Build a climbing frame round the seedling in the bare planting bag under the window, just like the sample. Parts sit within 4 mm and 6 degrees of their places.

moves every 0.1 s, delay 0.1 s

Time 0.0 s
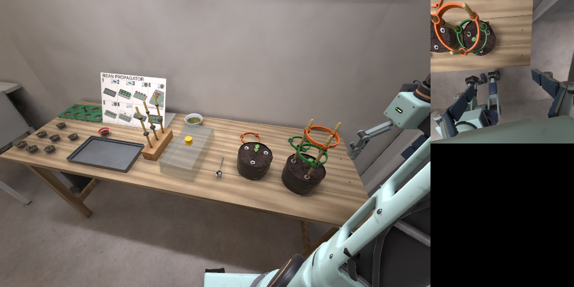C543 R617595334500600500600500498138e557507273

hold
B504502500
B514508500
B523513500
B524513500
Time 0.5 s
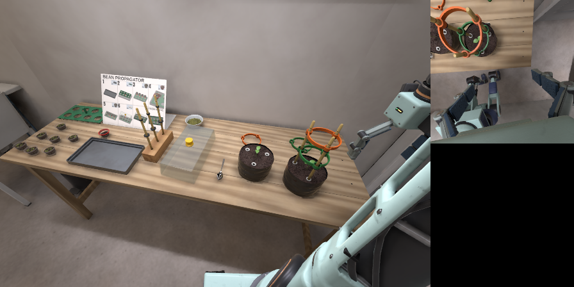C542 R617595334500600501600500498138e558507272

B514507500
hold
hold
hold
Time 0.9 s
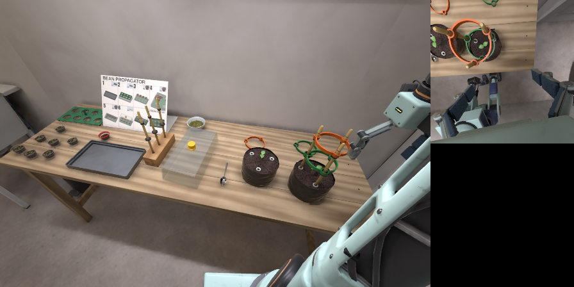C543 R617595334500600500600500498138e557507273

hold
hold
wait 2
Re496500504
hold
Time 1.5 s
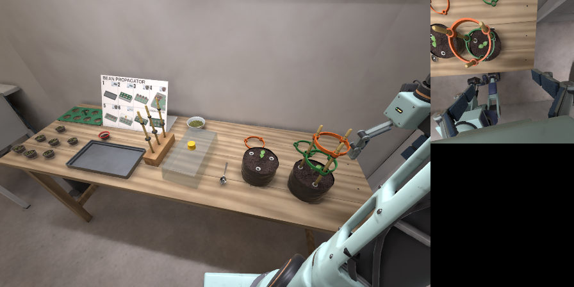C543 R617595334500600500600500498138e557507273

Re494500507
hold
Re493500507
hold
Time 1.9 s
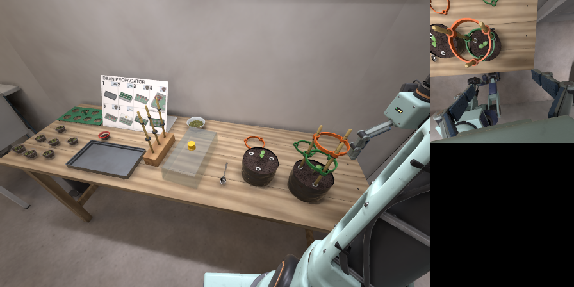C543 R617595334500600500600500498138e555507275

Re493501507
Re493501508
R499500501500500500460e493501508
R492501500500500500460e493499501
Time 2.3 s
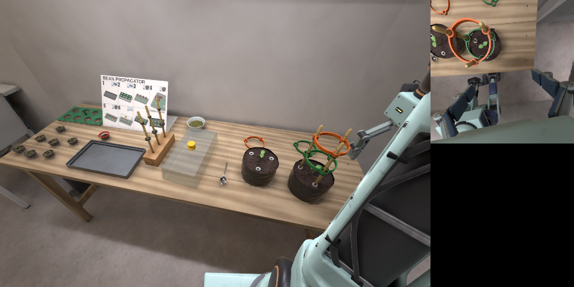C543 R617595334500600500600500498138e552507278

R482503500500500500460
R468505501500500500460
R454507503501499500460
R447509505501499500460
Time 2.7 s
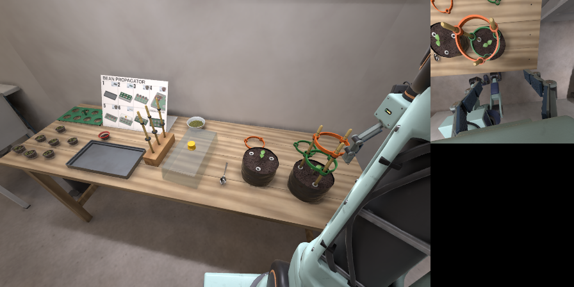C543 R610596335500600500600500498102e548506275

R444509506502498501460
R446509508502498501461
R447508510502498501500
R446508512503497502500
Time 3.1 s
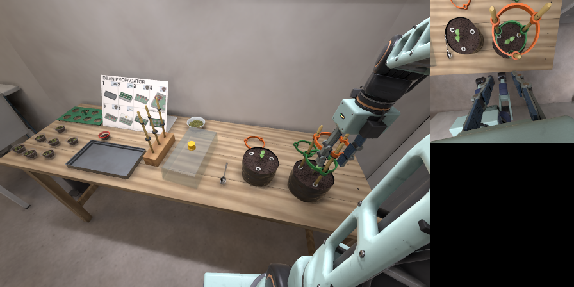C543 R586600337500600503600500500044e543504263

R446509513503496502500
R447509514504496502500
R446508516504496502500
R447508516505496502500
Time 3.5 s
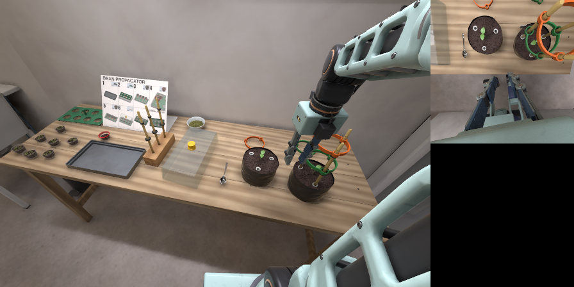C543 R563604343498600507600501505034e541504258

R448509518505495502500
R448509519505495502500
R448508520506495502500
R448508521506494502500
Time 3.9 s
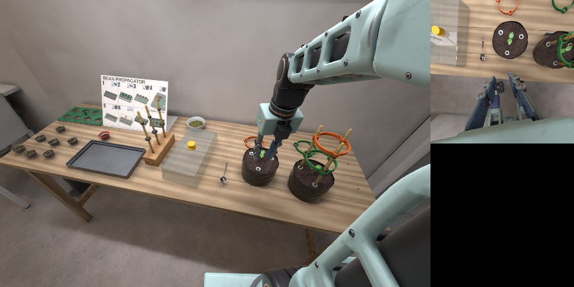C543 R540608350496599514599502512034e540504260

R449508521506494502500
R449509522506494503500
R449508521506495503500
R449508520506495502500
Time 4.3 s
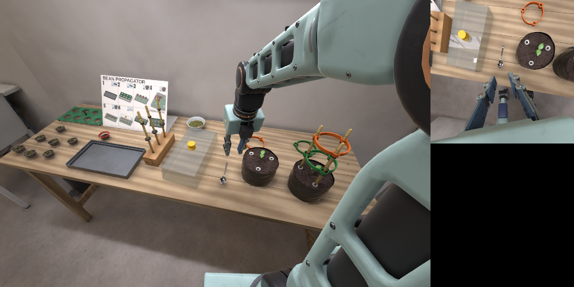C543 R518612359492597522598503521034e537504267

R449508521506494502500
R448509521506494502500e482506522
R448509522506495502500
R447509521506495502500
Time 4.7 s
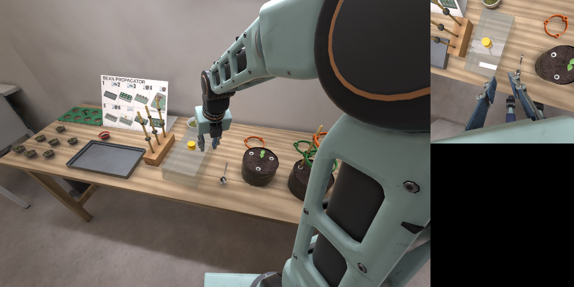C543 R495615368488595528596503528034e531506276

R448509521506495502500
R449508521506495502500
R448508521506495502500
R448509521506494501500
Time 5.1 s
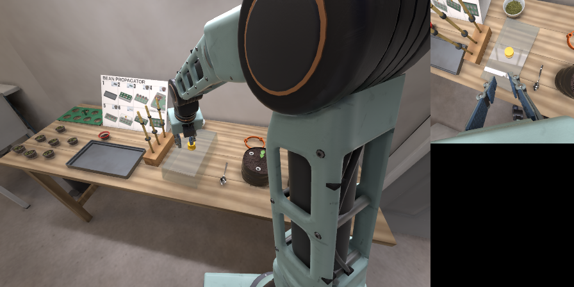C543 R473619377484592535593503535034e521510286

R450509520506494501500
R449509520506495502500
R450509520506496502500
R457507518505496502500
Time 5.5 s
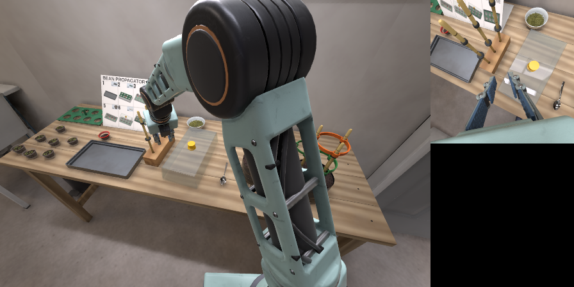C543 R450623385480589540590501543034e510518295

R468505513504497501500
R482503508503498501500
R493501504
hold
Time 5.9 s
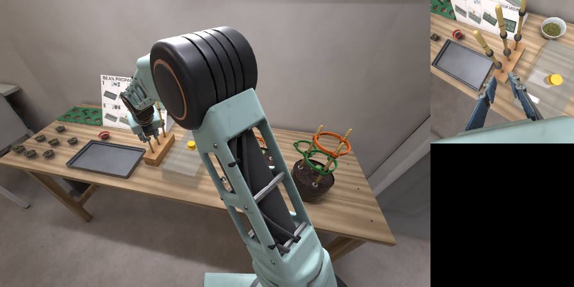C543 R435626391477587544588500547034e501524300

R500499501
hold
hold
hold
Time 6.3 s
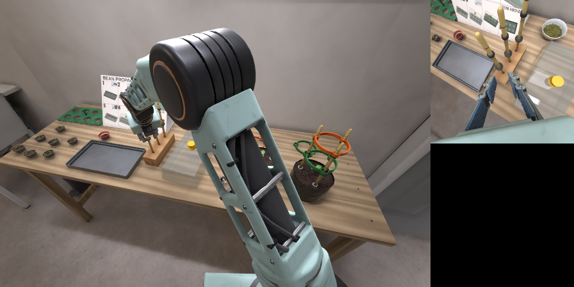C543 R435626391476587544588500547034e501524300

R497502505
R492505510
R488509516
R486510520499500499500
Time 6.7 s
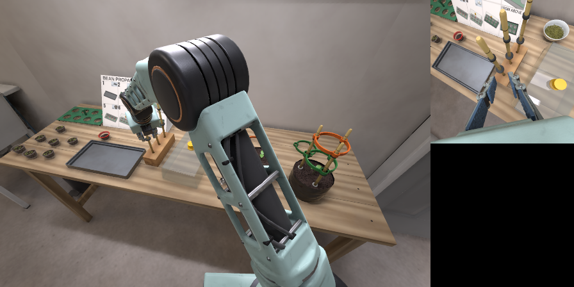C543 R432627394476587544588500547034e500526302

R487510521
R489509520
R493506513
R496502507
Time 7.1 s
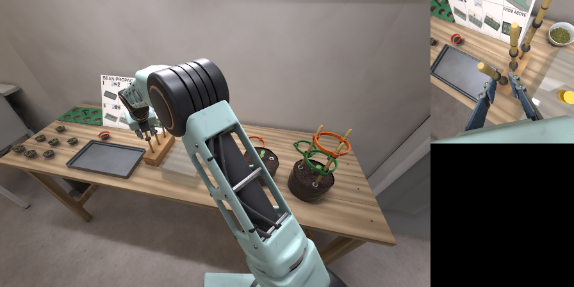C543 R427631403477587543588500547034e495535309

R498500502
hold
hold
R500500500500500501466
hold
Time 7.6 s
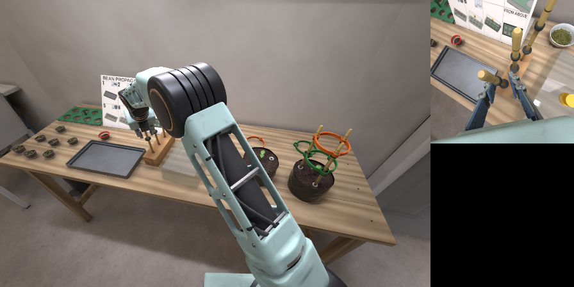C543 R427632404477587543588500547034e494537310

R500500500500500500500
hold
hold
hold
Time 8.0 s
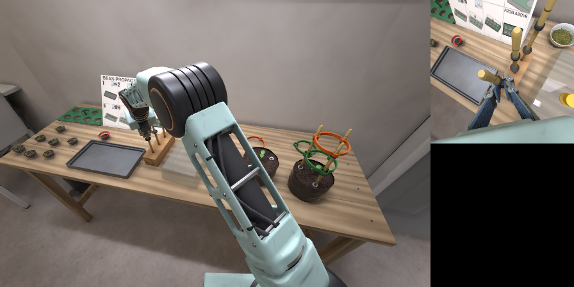C543 R427632404477587543588500547009e495537310

hold
hold
R500496500
R500489500
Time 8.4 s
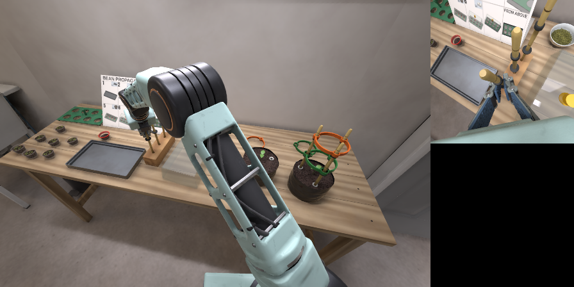C543 R427632404477587543588500547008e494537310

R500478500
R500466500
R500457500
R500454500
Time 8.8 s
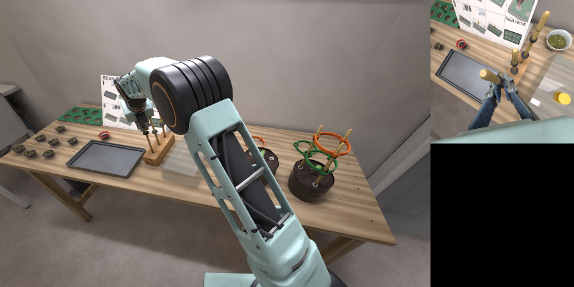C543 R427620404477587543588500547008e496534309

R501463500
R500474500
R500486500
hold
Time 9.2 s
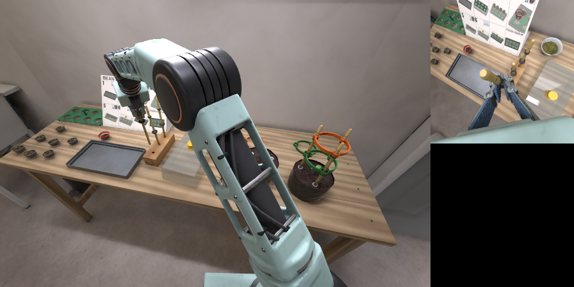C543 R427606404477587543588500547008e499530307

hold
hold
R508495500
R518489499
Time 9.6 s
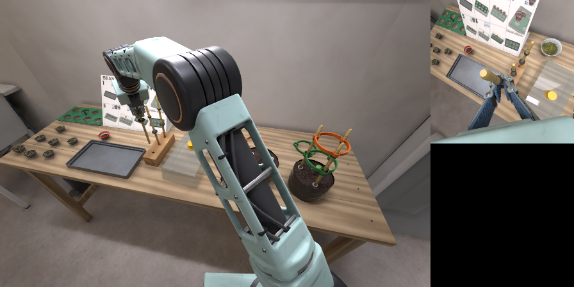C543 R427605404477587543588500547008e499530306

R532482497
R543480495500500500500
R551481495
R554485494500500500500
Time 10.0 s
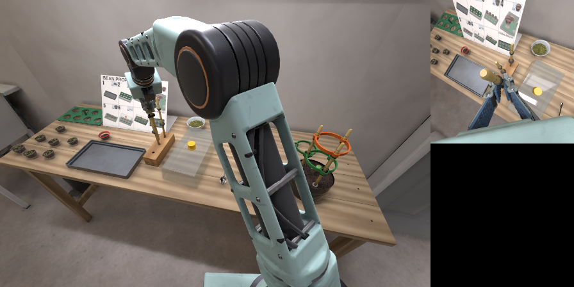C543 R442597402476586544588500547008e507522302

R554491494500500500500
R556494494500500500500
R556496494500500500500
R555499494
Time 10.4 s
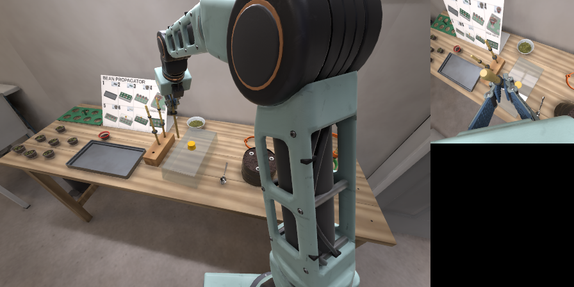C543 R466593400475586545588500547008e521513293

R554501494
R555502494500500500500
R556501494
R555502493
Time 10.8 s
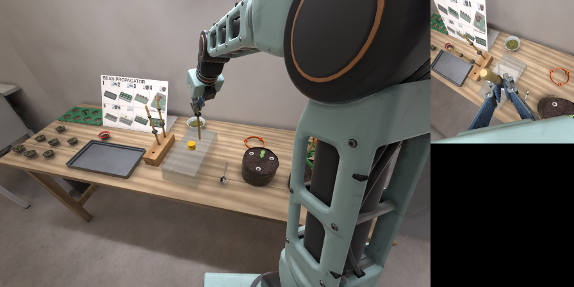C543 R490594397475585546588500548008e531509285

R554503494
R554503494
R556503494500500500500
R555505494
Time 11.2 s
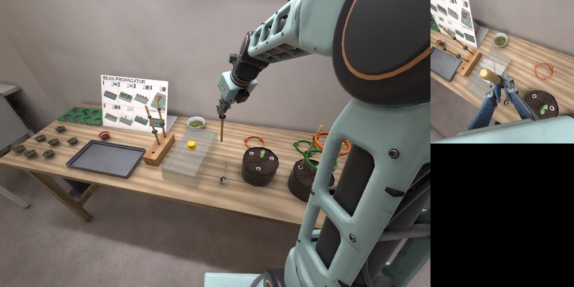C543 R514595394475585546588501548008e538507280

R555507495
R554510495500500500500
R547514495
R537518496
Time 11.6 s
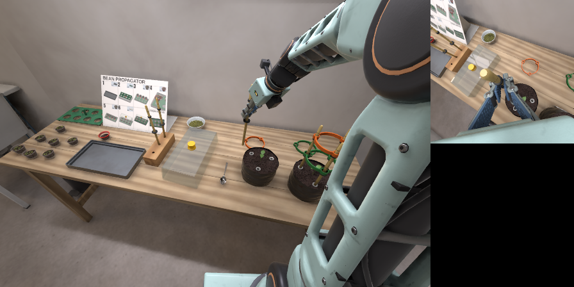C543 R537598392474585546588501548008e542506278

R522519498
R511517499500501499500
R504509500
hold
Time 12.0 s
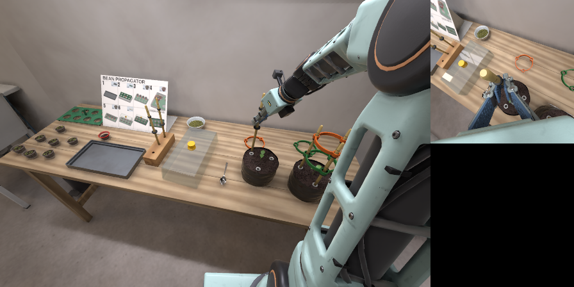C543 R546605391475585546588501547008e545507281

R500500500
hold
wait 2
R499505499501500500500
R498511498
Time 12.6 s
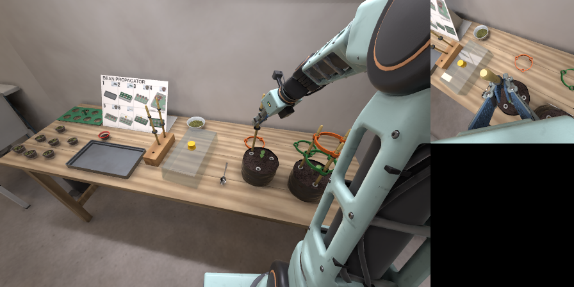C543 R546606391475585546588500547008e545507281

R498516499
R499519500
R500524500
R500528500
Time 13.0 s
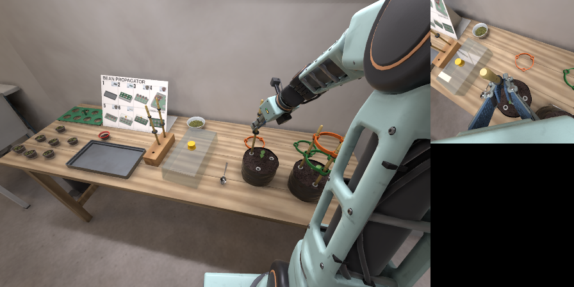C543 R545612391475585547588500547008e546508283

R500527500
R500520500
R500512500
R500505500
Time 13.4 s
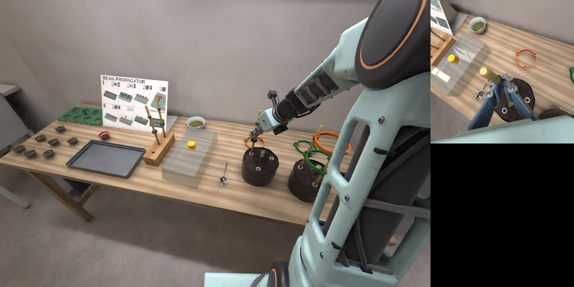C543 R545623391475585547588500547008e548510289

R500501500
hold
hold
R500501500500500500526
hold
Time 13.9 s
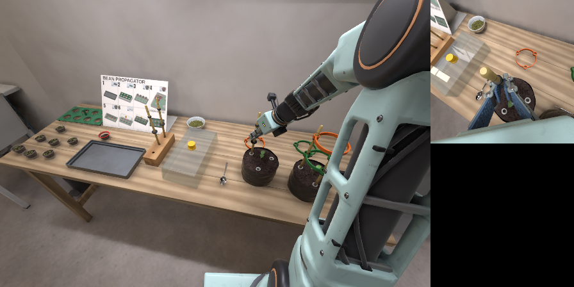C543 R545624391475585547588500547008e549511290

hold
hold
hold
hold
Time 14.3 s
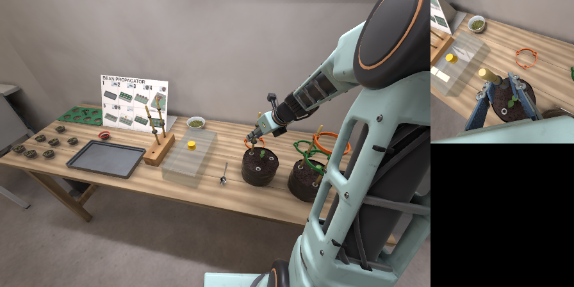C543 R545624391475585547588500547034e549511290

hold
hold
hold
hold
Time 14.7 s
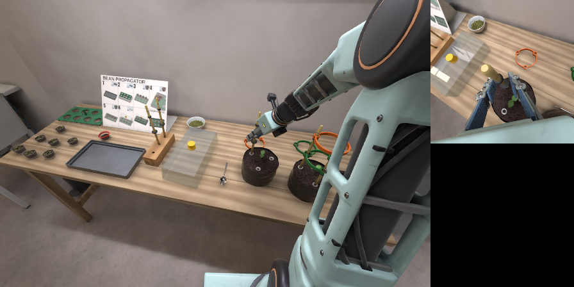C543 R545624391475585547588500547034e549511290

hold
hold
R503498491
R503496481
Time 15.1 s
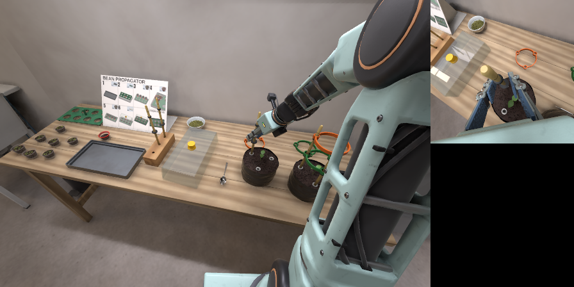C543 R545624390475585547588500547034e549511289

R493495472
R478496470
R461498478
R450500488
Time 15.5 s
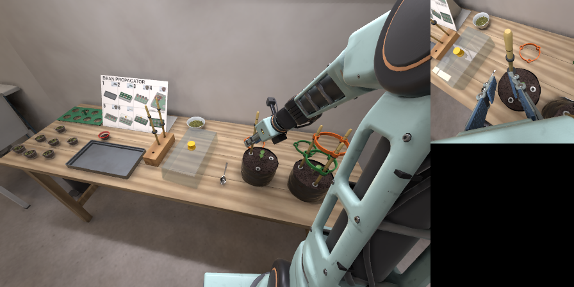C543 R540622379475584548588500547034e546507280

R444502497
R443501503
R444502508
R444502512
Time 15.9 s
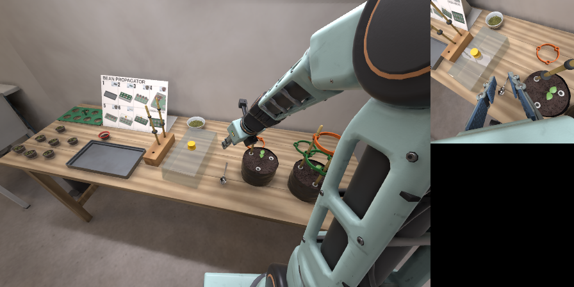C543 R516623378476585547588499547034e540506278

R445501516
R446501518501500501500
R447502519
R446502520e467511518
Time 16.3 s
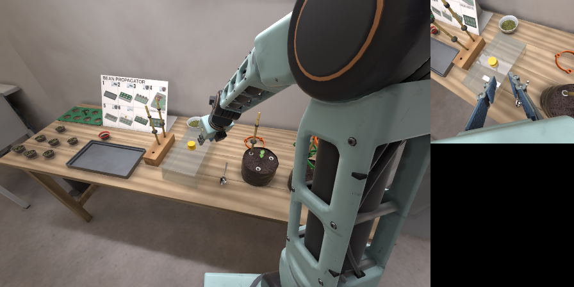C543 R492624385475584547588499547034e532509286

R445501520e464513516
R445501519e464514515
R446502518501500501500e464516514
R446502518
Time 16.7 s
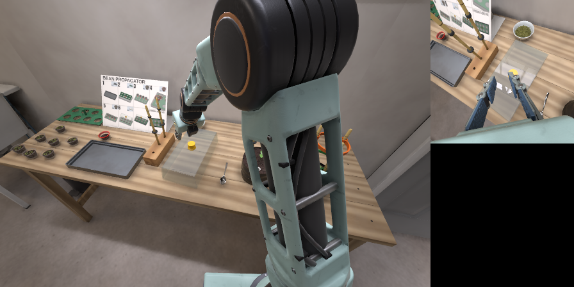C543 R469624394475584547588500547034e517514293

R446502517
R447501516
R456501514
R467501510
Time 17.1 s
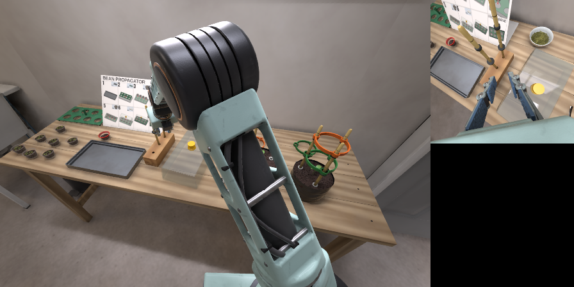C543 R446625401475584547588500547034e502523299

R482500506
R493500503
hold
hold
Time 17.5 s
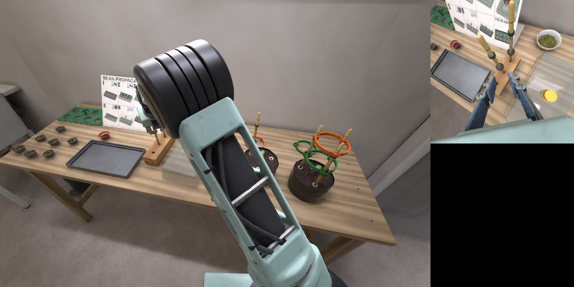C543 R439626403475584548588500547034e496528301

hold
R497502505
R493505511
R490509517
R488510521
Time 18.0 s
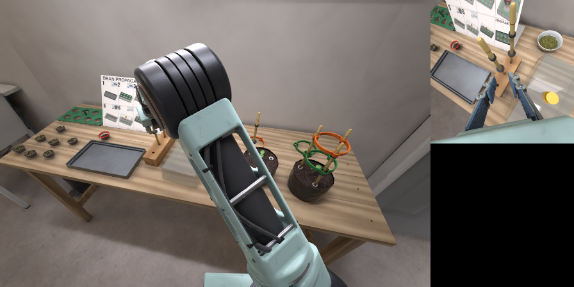C543 R438627406474584548588500547034e495530303

R488511522
R488510520500500500500
R492506514
R496502507500500500500
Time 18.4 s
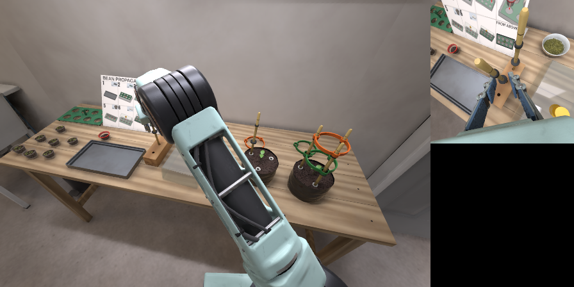C543 R433631414475584547588500547034e491539310

hold
R500500500
R500501500500500500466
R500500500
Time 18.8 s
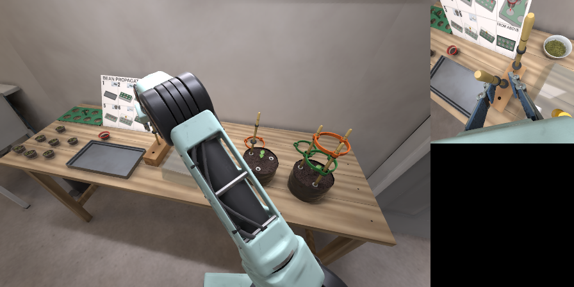C543 R432632416475584547588500547034e490541311

hold
hold
hold
hold
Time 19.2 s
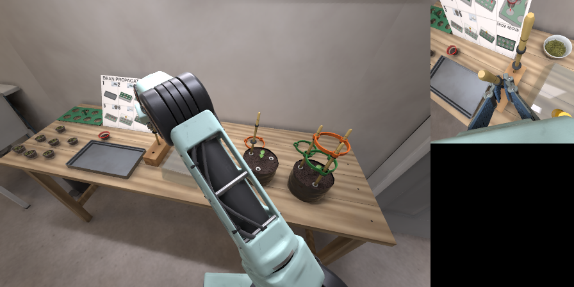C543 R432632416475584547588500547009e490542312

R500499500
R500493500
R500484500
R500471500
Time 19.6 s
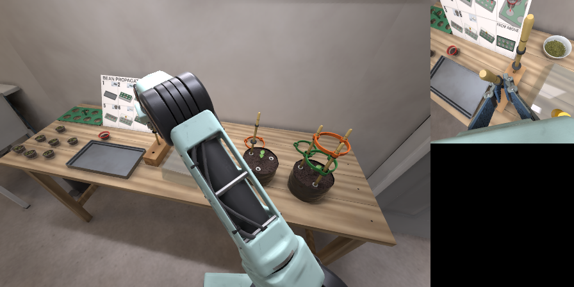C543 R432631416475584547588500547008e490541311

R500461500
R500455499
R500457500
R500467500
